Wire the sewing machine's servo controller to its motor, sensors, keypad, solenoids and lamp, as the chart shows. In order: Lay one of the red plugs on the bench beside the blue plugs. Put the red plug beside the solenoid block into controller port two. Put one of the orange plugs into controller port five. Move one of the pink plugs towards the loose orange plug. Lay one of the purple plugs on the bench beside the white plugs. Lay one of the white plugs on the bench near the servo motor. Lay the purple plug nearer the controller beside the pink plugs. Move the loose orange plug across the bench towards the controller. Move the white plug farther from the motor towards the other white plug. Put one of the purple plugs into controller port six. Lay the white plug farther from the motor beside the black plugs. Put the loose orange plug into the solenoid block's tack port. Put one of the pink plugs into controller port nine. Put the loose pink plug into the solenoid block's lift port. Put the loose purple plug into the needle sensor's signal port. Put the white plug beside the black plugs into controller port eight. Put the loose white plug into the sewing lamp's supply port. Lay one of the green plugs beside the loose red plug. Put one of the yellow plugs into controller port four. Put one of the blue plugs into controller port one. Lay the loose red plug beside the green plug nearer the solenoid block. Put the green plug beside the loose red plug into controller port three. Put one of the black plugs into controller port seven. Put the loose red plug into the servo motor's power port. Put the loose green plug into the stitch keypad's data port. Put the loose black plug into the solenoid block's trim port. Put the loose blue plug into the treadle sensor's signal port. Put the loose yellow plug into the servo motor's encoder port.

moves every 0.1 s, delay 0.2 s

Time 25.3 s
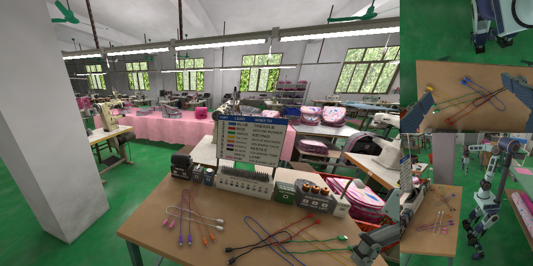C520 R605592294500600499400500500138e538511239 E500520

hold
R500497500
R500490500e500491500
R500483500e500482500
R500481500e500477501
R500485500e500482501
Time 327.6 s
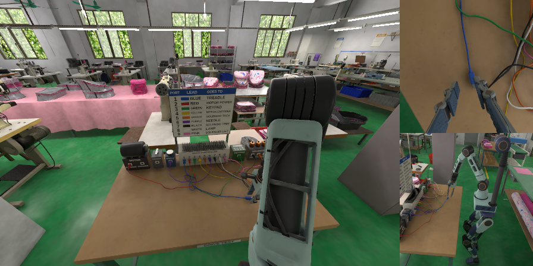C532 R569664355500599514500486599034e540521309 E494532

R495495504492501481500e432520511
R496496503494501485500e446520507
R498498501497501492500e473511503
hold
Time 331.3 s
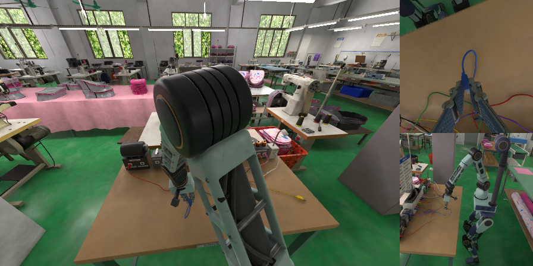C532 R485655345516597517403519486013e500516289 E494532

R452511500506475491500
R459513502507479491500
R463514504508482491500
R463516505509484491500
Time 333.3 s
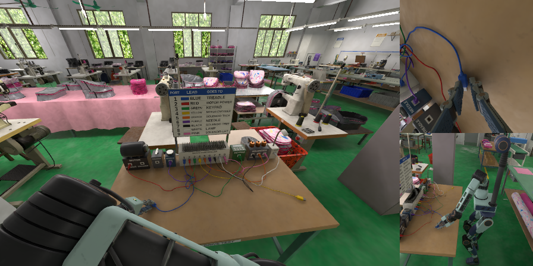C532 R434672348520577561460563433017e457546272 E494532

R497500495496500502500
R498500496494501503500
R498499496492500505500
R497498496489500507500
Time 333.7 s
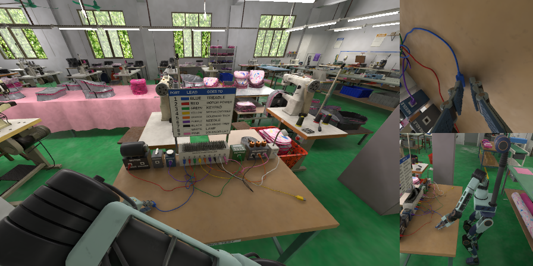C532 R433672346518581556458558430017e459544274 E494532

R498498497489500507500
R499500497490500506500
R499500498494500504500
hold
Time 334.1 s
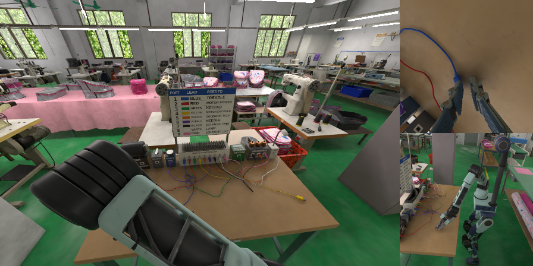C532 R432672344510589544454543423017e466538283 E494532

hold
hold
hold
R501493501499500501500
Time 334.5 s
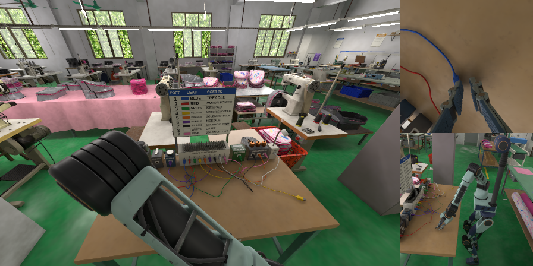C532 R432671344509590542453541422017e467537285 E494532

R502487503497499504517
R505488506493498510500
R509493508490498515500
R511496510489498518500
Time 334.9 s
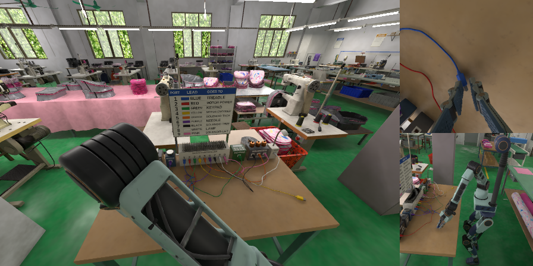C532 R433668346502593538451534419024e474533289 E494532

R510496510489498518500
R508495510489499516500
R506496508491499514500
R503497505495500509500
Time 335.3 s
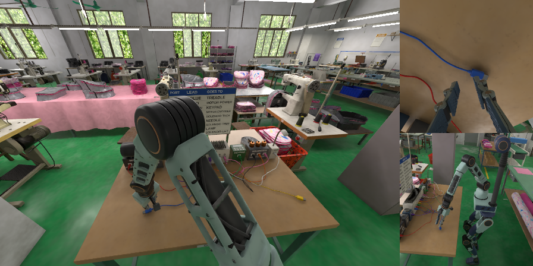C532 R438666349481595524448511415034e488528301 E494532

hold
hold
hold
hold
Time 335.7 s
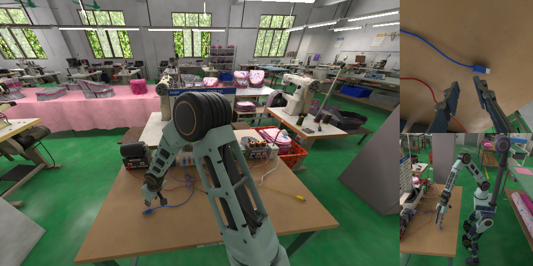C532 R439665351471594518448500415034e502528312 E494532

hold
hold
hold
hold
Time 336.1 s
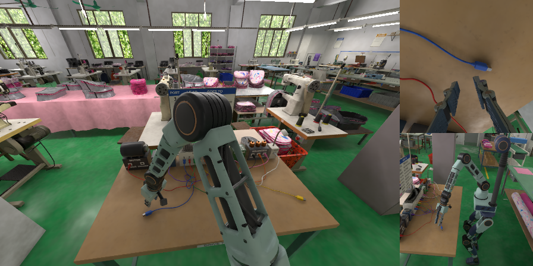C532 R439666350471594518448500415034e502528312 E494532

hold
R499500498496491500495
R497499496493482500500
R496497498491476500500e542526541
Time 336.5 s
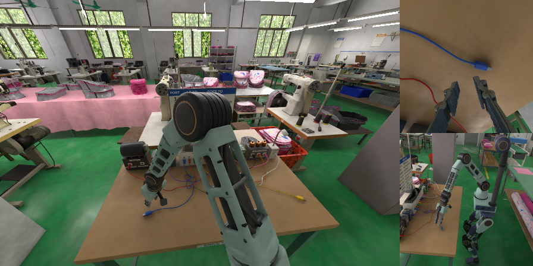C532 R439666350471594517449500414034e502528312 E494532

R493496496489472499500
R493496495488471498500
R495497496489471497500
R495498495490470496500
